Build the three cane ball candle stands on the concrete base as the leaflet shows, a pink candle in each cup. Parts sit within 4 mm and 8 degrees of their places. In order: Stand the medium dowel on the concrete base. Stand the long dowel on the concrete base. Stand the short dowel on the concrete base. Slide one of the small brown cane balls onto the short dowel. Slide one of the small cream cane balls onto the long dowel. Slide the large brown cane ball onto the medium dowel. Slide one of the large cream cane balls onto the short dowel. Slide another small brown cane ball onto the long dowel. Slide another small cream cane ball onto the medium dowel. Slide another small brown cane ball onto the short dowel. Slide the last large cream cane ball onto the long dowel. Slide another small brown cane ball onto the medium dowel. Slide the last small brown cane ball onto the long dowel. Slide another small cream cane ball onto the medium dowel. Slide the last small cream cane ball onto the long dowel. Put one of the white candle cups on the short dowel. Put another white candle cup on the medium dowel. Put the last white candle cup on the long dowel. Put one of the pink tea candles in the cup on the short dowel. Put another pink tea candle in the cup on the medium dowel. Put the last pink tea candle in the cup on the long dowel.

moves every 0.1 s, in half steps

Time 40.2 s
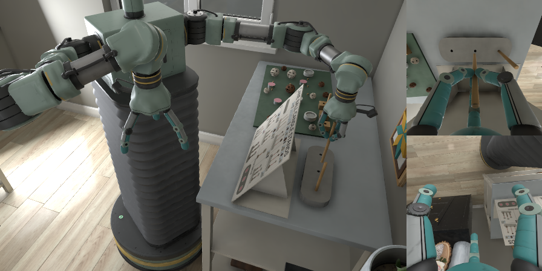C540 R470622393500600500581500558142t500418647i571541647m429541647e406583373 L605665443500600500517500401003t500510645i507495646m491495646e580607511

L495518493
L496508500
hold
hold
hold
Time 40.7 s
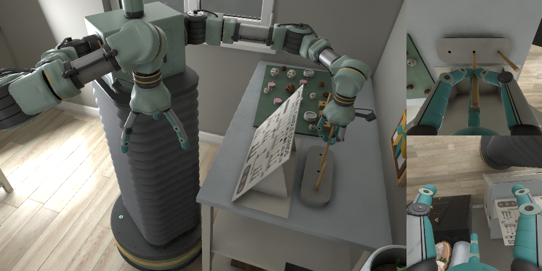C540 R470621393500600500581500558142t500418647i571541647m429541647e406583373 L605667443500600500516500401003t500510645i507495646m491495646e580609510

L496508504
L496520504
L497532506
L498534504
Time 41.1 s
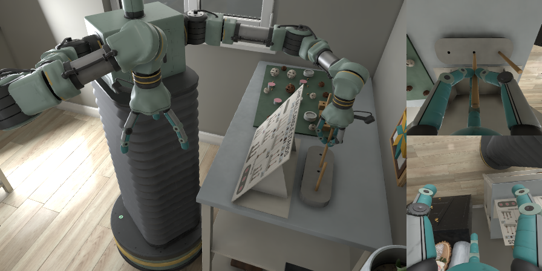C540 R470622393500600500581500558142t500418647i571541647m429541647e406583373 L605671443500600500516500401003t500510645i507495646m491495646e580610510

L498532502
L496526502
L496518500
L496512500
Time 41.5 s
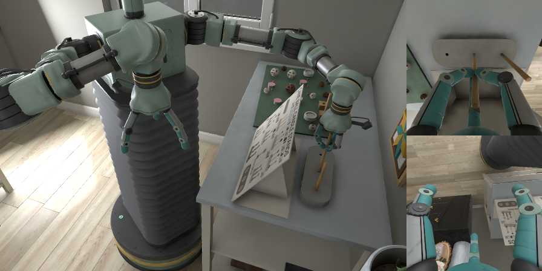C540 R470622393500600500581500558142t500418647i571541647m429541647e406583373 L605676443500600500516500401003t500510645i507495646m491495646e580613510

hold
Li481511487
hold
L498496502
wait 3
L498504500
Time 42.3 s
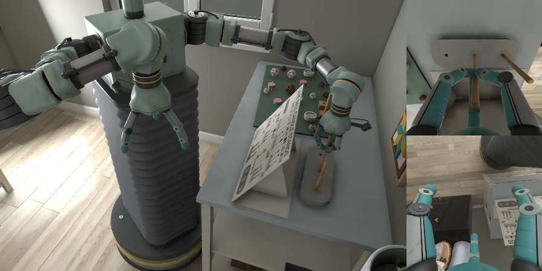C540 R470622393500600500581500558142t500418647i571541647m429541647e406583373 L605677443500600500516500401003t500510645i507495646m491495646e580614510

L500512500
L498518500
L500514500
L498508500
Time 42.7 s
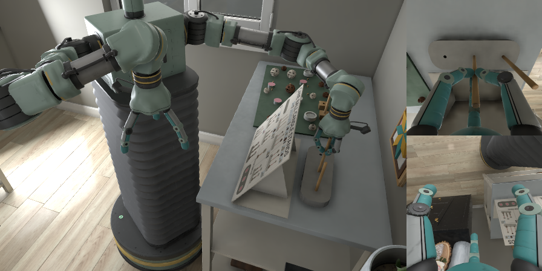C540 R470622393500600500581500558142t500418647i571541647m429541647e406583373 L605680443500600500516500401003t500510645i507495646m491495646e579615509

hold
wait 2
L498496502t500489494i486509491m514510490
L498494502t500496498i495503497m505504497
Lt500501500i501500500m499500500
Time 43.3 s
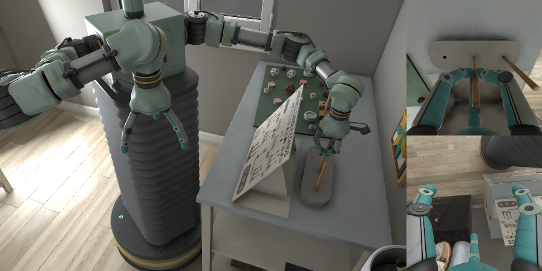C540 R470622393500600500581500558142t500418647i571541647m429541647e406583373 L605680443500600500516500401004t500511646i508496646m491495646e579616509

L498492502t500502500i502499500m498499500
Lt500503500i503498500m498498500
L496490502t500503500i503498500m497498500
L496480502t500512500i512493500m489494500
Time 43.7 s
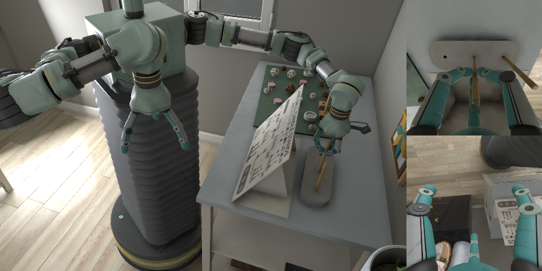C540 R470622393500600500581500558142t500418647i571541647m429541647e406583373 L605680443500600500516500401011t500515646i511494646m488493646e579615509

L496462502
L498432500
L498408502t500503501i505497501m496498501
L503402514
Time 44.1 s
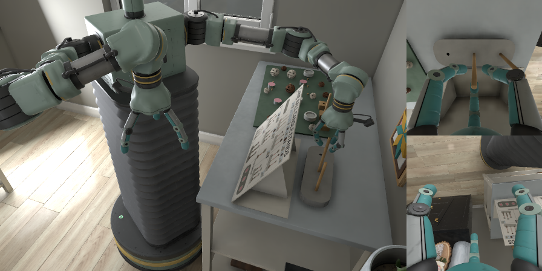C540 R470622393500600500581500558142t500418647i571541647m429541647e406583373 L605670443500600499516499401033t500525646i521488646m478488646e580610510

L507412533502500500500
L520436566502498500500
L531456597
L539476622500496500500
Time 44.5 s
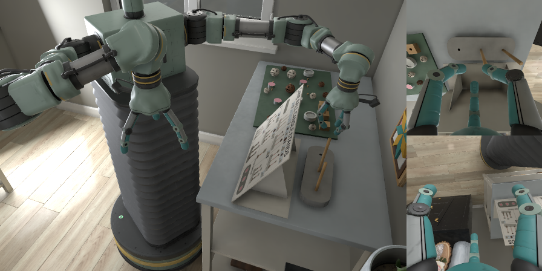C540 R470622393500600500581500558142t500418647i571541647m429541647e406583373 L608658452500600500517500401035t500526647i522487647m477487647e581603518

L542488630500496500500
L544496633500496500500
L544500631500496500500
L542502630
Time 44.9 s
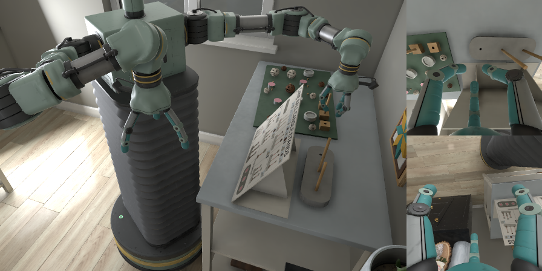C540 R470621393500600500581500558142t500418647i571541647m429541647e406583373 L616657475500600500519500402035t500526647i522487647m477487647e581602536

L542504630500496500500
L542506630
L542508630502496500500
L542510630502496500500
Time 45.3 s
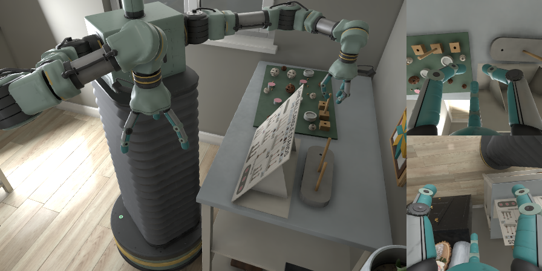C540 R470622393500600500581500558142t500418647i571541647m429541647e406583373 L624659497500600499521500402035t500526647i522487647m477487647e578603551

L542512630
L542516630500496500500
L541522626500496498500
L536532612500496498500
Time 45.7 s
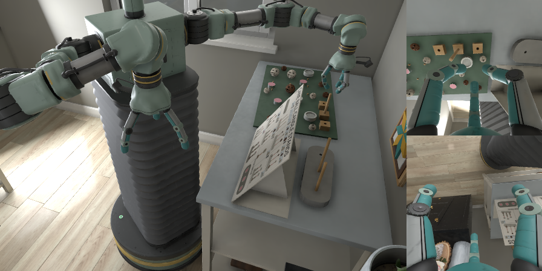C540 R470622393500600500581500558142t500418647i571541647m429541647e406583373 L632662520500600500524500403035t500526647i522487647m477487647e574604561

L528542589
L517542558
L507534531
L499518512
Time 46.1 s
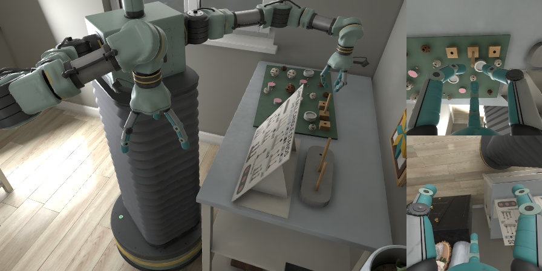C540 R470622393500600500581500558142t500418647i571541647m429541647e405583373 L636670532500600500524500403035t500526647i522487647m477487647e573605564

L498506504
hold
hold
hold
L496512500t500495500i496502500m504502500
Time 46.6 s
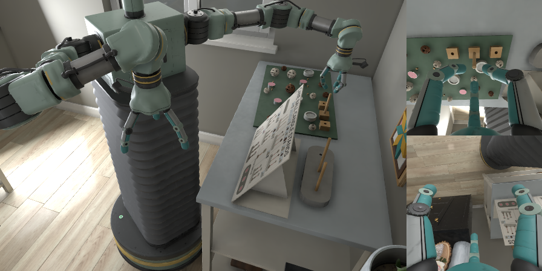C540 R470622393500600500581500558142t500418647i571541647m429541647e405583373 L636671532500600500524500403035t500526647i522487647m477487647e573606564

L498532500t500494500i495503500m505502500
L498560500t500494500m505502500
L498578500t500494500i495503500m505503500
L496586500t500494500i495503500m505503500
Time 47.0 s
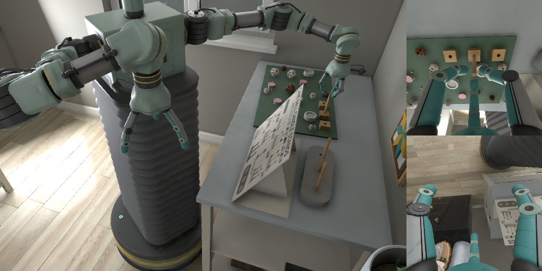C540 R470622393500600500581500558142t500418647i571541647m429541647e406583373 L636680532500600500524500403023t500519647i517490647m483490647e574608563

L496578500t500494500i495503500m505503500
L496560502t500494500i495503500m505503500
L496540502t500494500i495503500m505503500
L496520502t500494500i495503500m505503500
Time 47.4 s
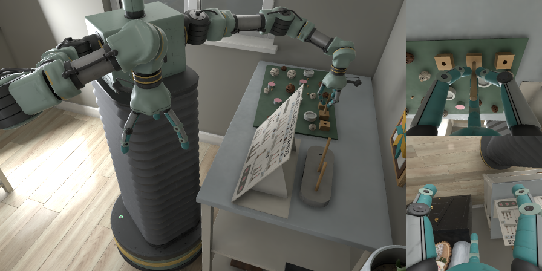C540 R470622393500600500581500558142t500418647i571541647m429541647e406583373 L636692532500600500525500403009t500511647i512493647m488493647e574611560

Lt500494499i495503499m505503499
L498500500t500496498i495503497m505503497
Lt500491494i487508491m513507491
Lt500485490i480512485m520512485
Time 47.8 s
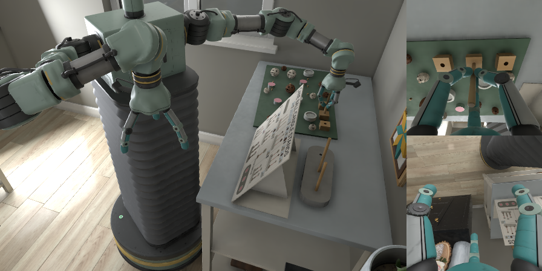C540 R470622393500600500581500558142t500418647i571541647m429541647e405583373 L636693532500600500525500403005t500509647i510494647m490494647e575612560

Lt500483489i478513484m522512484
L496492502t500484490i478512485m521512485
L496486502t500484491m521511486
L496474502
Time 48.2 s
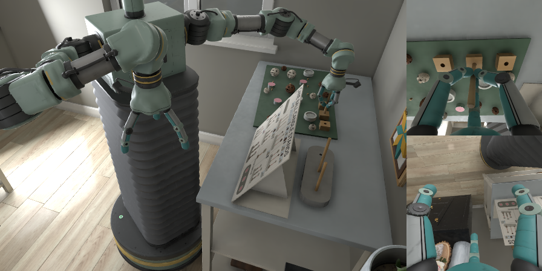C540 R470622393500600500581500558142t500418647i571541647m429541647e406583373 L636693532500600500524500403003t500508646i509495646m490495646e574612560

L496462500
L496440498
L495422489
L487418467
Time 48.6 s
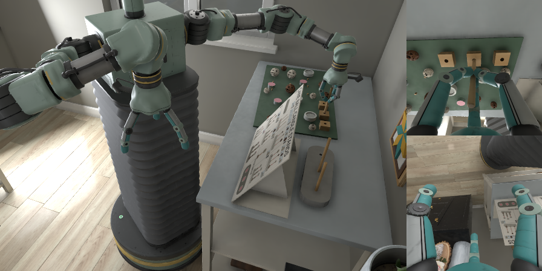C540 R470622393500600500581500558142t500418647i571541647m429541647e405583373 L636685532500600500524500403003t500508646i509495646m491495646e574609562

L475428439
L464446410500502500500
L460460392500504500500
L457472382500506500500
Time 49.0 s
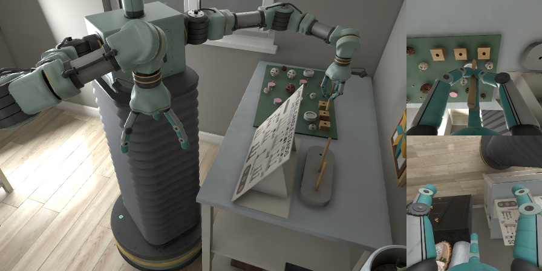C540 R470622393500600500581500558142t500418647i571541647m429541647e405583373 L632675519500600500524500403003t500508646i509495646m491495646e575607561

L455480379e523494442
L453486377500506502500
L453488377
L453492377500506500500
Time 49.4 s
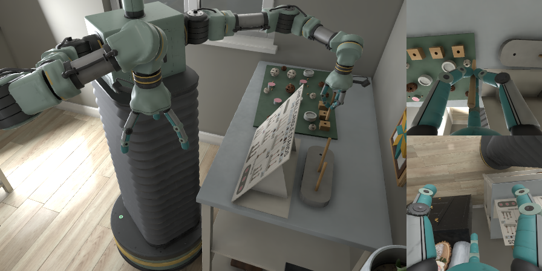C540 R470622393500600500581500558142t500418647i571541647m429541647e406583373 L624672498500600500520500402003t500508646i509495646m491495646e578606551

L453494377500504500500
L453500379500504500500
L455508383500504500500i478511485
L461524398
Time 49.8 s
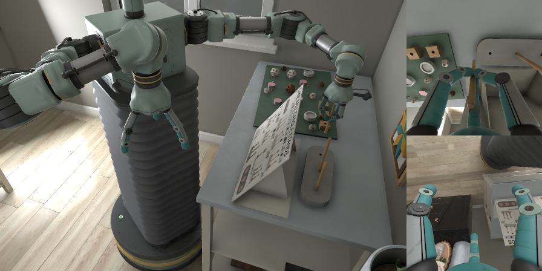C540 R470622393500600500581500558142t500418647i571541647m429541647e406583373 L617673476500600500518500402003t500508646i509495646m491495646e581607537

L469534421498504500500
L480538452
L488532477
hold
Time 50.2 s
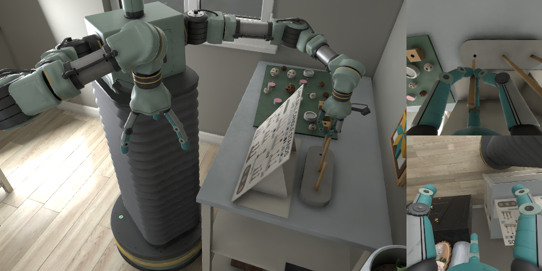C540 R470622393500600500581500558142t500418647i571541647m429541647e406583373 L613679465500600500516500401003t500508646i509495646m491495646e581611528

L496506500
hold
hold
hold
L496508502
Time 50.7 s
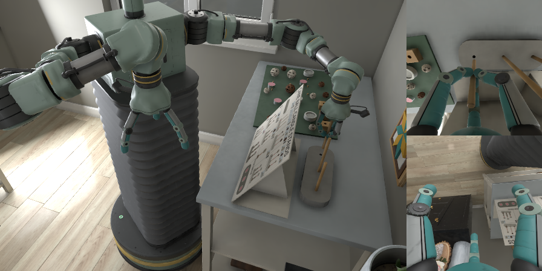C540 R470622393500600500581500558142t500418647i571541647m429541647e406583373 L613680465500600500516500401003t500508646i509495646m491495646e581611528

L496520502
L496532502
L498534500
L498530500
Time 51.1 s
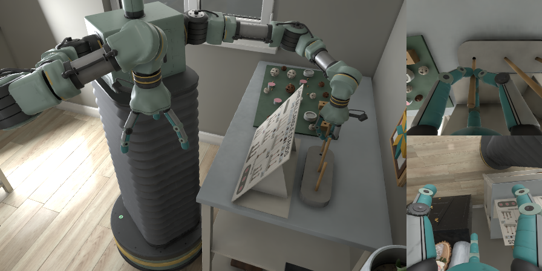C540 R470622393500600500581500558142t500418647i571541647m429541647e406583373 L613684465500600500516500401003t500508646i509495646m491495646e581614528

L496526500
L496518500500500498500
L496512502
hold
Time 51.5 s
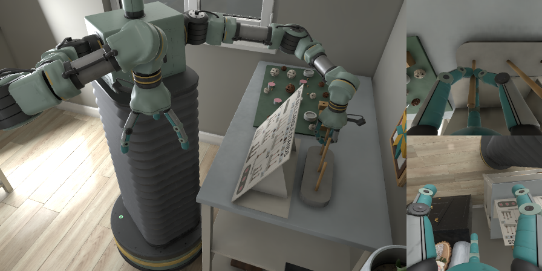C540 R470622393500600500581500558142t500418647i571541647m429541647e406583373 L613689465500600500516500401003t500508646i509495646m491495646e581616527

hold
hold
L498506500
L498514498
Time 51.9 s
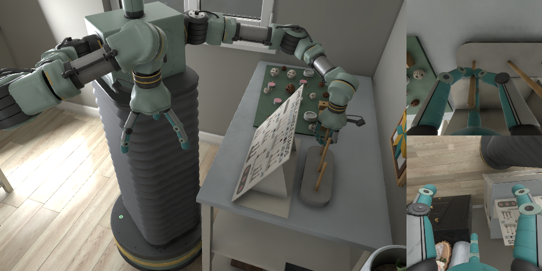C540 R470622393500600500581500558142t500418647i571541647m429541647e406583373 L613690465500600500516500401003t500508646i509495646m491495646e581616527

L496516498
L496512498
L496506500
Lt500485491i477510485m522510486
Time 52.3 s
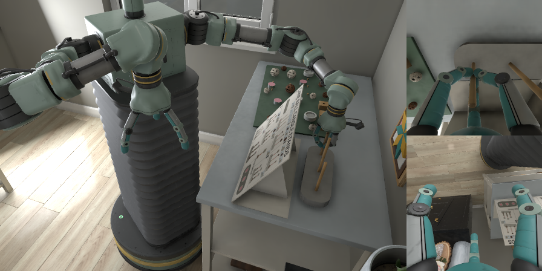C540 R470622393500600500581500558142t500418647i571541647m429541647e406583373 L613693465500600500516500401003t500508646i509495646m491495646e581617526

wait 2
Lt500492496i488506493m512506493
L498494500t500501500i500501500m500501500
Lt500502500i501500500m499499500
L498492500t500503500i502499500m498499500
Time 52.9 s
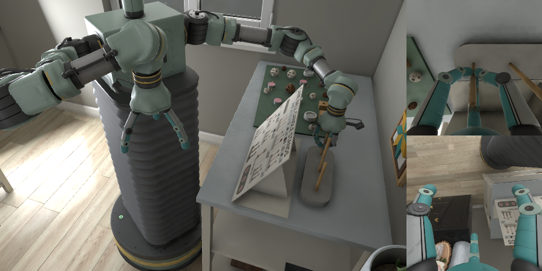C540 R470622393500600500581500558142t500418647i571541647m429541647e406583373 L613693465500600500516500401006t500509646i510494647m489494647e581617526

Lt500503499i503498499m497498499
L496490502t500509500i507496500m493496500
L496480502t500516500i513492500m486492500
L498462502t500522500i519489500m481489500
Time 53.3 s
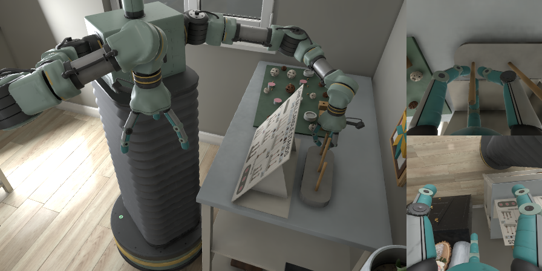C540 R470622393500600500581500558142t500418647i571541647m429541647e406583373 L613692465500600500516500401023t500519646i517490647m483490646e581617526

L498434502t500518500i515491500m486492500
L498408504i509495500
L501400514
L505408533m499499500
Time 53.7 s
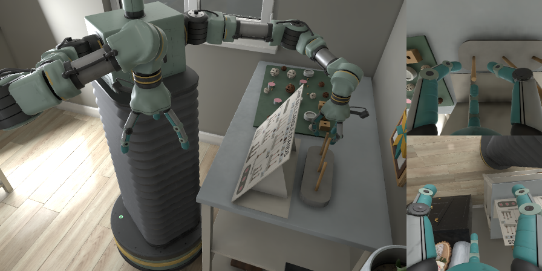C540 R470622393500600500581500558142t500418647i571541647m429541647e406583373 L613681465500600500516500401055t500536646i531482647m469482646e581611529

L510426569
L511444599
L506464625
L498480632
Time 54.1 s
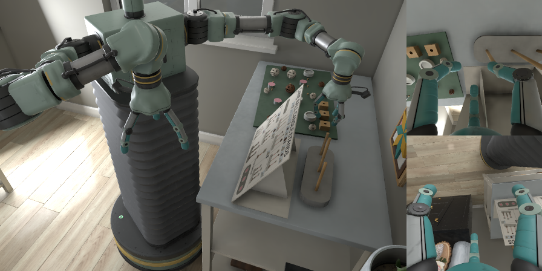C540 R470622393500600500581500558142t500418647i571541647m429541647e406583373 L615669480501600500516500401056t500537646i531482647m469482646e580606542

L486496633
L472508630
L454520624
L441530617
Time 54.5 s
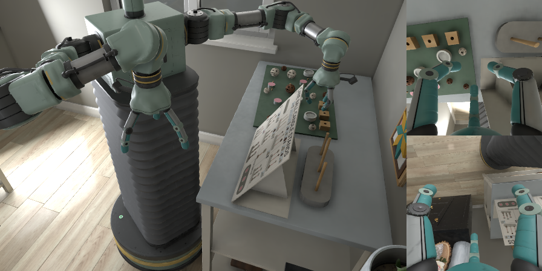C540 R470622393500600500581500558142t500418647i571541647m429541647e406583373 L612670503501600499516499401056t500537646i531482647m469482646e574605563

L426538606
L413546592
L401552575
L394558561
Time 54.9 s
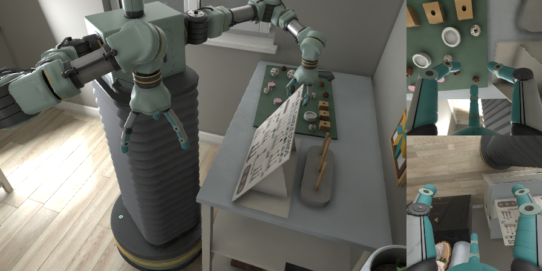C540 R470621393500600500581500558142t500418647i571541647m429541647e406583373 L598678519501600500516500401056t500537646i531482647m469482646e564604580

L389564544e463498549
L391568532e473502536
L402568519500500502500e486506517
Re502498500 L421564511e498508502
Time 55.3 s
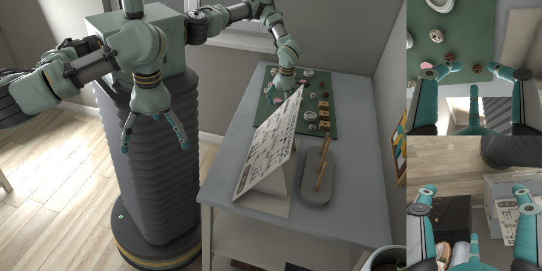C540 R470622393500600500581500558142t500418647i571541647m429541647e406583373 L582688525501600500516500401056t500537646i531482647m469482646e558604587

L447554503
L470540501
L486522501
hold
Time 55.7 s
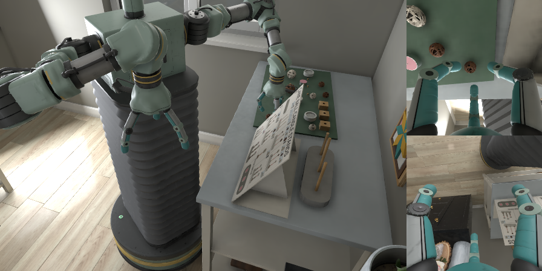C540 R470622393500600500581500558142t500418647i571541647m429541647e406583373 L573698526500600500516500401056t500537646i531482647m469482646e559605586

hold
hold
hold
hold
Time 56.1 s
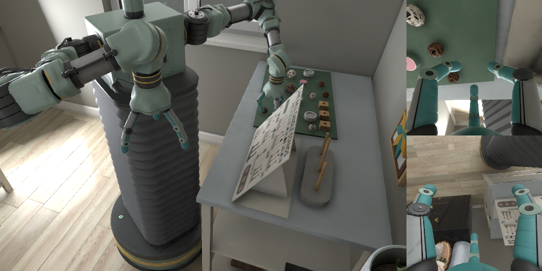C540 R470622393500600500581500558142t500418647i571541647m429541647e406583373 L573698526500600500516500401056t500537646i531482647m469482646e559605586

L504486504
L513476513
L535474537
L557480559
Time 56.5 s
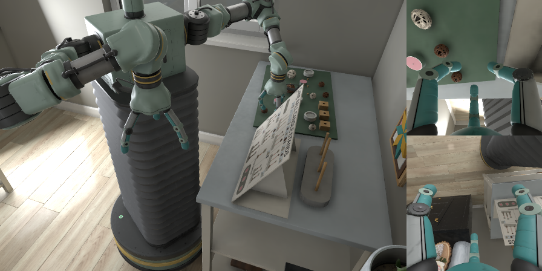C540 R470622393500600500581500558142t500418647i571541647m429541647e406583373 L576696528500600500516500401056t500537646i531482647m469482646e557604588

L569492575
L570502573
L551514553e495504506
L529520531
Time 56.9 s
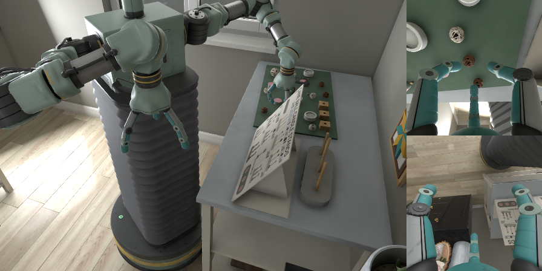C540 R470621393500600500581500558142t500418647i571541647m429541647e406583373 L587696540500600500516500401056t500537646i531482647m469482646e553602592

L511516511
L502506504
hold
hold
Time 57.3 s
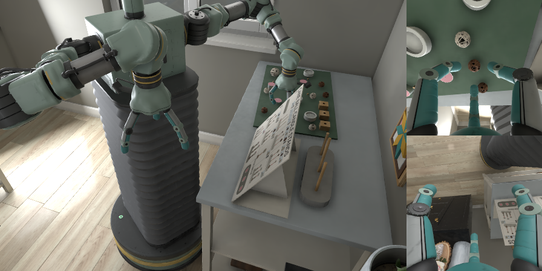C540 R470622393500600500581500558142t500418647i571541647m429541647e406583374 L589698542500600500516500401056t500537646i531482647m469482646e554603591

L498520500t500497500i496502500m503502500
L500542500t500496500m504502500
L500552500i496502500m504502500
L500542500t500496500i496502500m504502500
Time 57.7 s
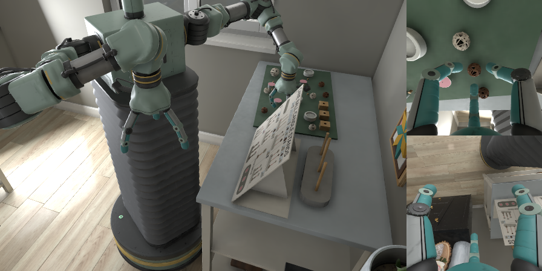C540 R470622393500600500581500558142t500418647i571541647m429541647e406583374 L589704542500600500516500401049t500533646i528484647m472483646e556604589

L496522500t500496500i496502500m504502500
Li496502500m504503500
L496498502t500496500i496503500m504503500
Lt500496500i496503500m504502500
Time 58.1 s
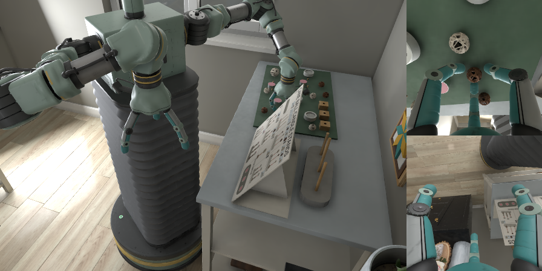C540 R470622393500600500581500558142t500418647i571541647m429541647e406583373 L589707542500600500516500401039t500529646i524486647m476486646e557605588

Li496503500m504502500
Lt500496500i496502500m504502500
Lt500496500i496502500m504502500
Li496502500m504502500
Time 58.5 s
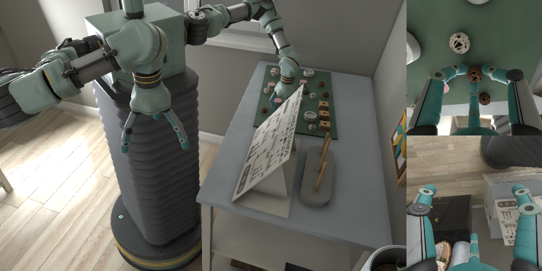C540 R470622393500600500581500558142t500418647i571541647m429541647e406583373 L589707542500600500516500401031t500525646i520489647m480488646e557605588

L498494500t500496500i496502500m504503500
L498488500t500498499i497502498m503502498
L498476500t500494498i491505496m508505496
L500462498t500491496i487508493m513508493
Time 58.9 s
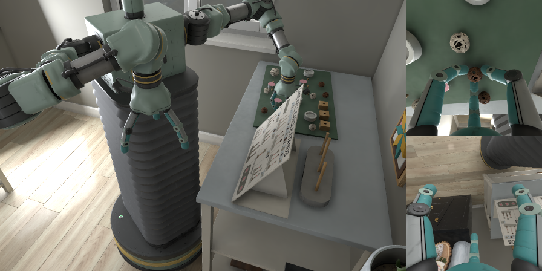C540 R470622393500600500581500558142t500418647i571541647m429541647e406583373 L589706542500600500516500401027t500523646i518490647m482489646e557605588

L507440491t500490496i487508493
L518422478
L536412455i488507494
L552414437
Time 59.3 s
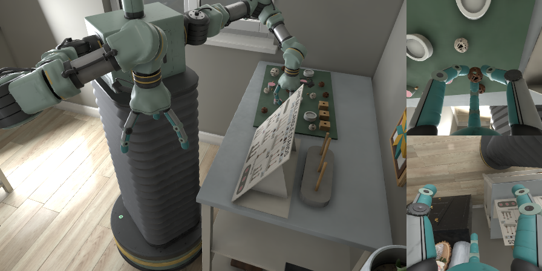C540 R470621393500600500581500558142t500418647i571541647m429541647e406583373 L592695538500600500516500401025t500523646i517491646m482490646e556603589

L562422419
L563428409
L557434401
L552436396
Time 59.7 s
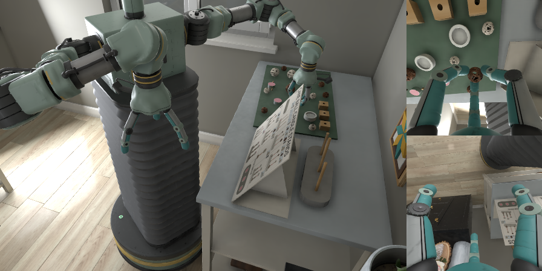C540 R470622393500600500581500558142t500418647i571541647m429541647e406583373 L604682523500600500516500401025t500523646i517491646m482490646e564605579

L544438392e557508409
Re502500498 L540440389e555500401
L533442385
L529446382
